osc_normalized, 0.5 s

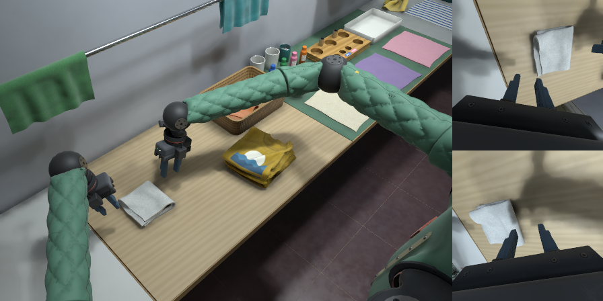R 851 142 78, 0 25 -97, 0 -97 -25, 43. L 836 375 114, -9 -28 -95, -38 -88 30, 31. Base. Camera 144 620 1027, 48 -51 -71, -71 -70 2

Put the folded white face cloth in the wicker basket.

[0.008, 0.218, -0.175, -0.033, 0.002, 0.001, 0.22, -0.023, 0.027, 0.191, 0.260, -0.101, -0.269, 0.39, 0.000, 0.000, 0.000]
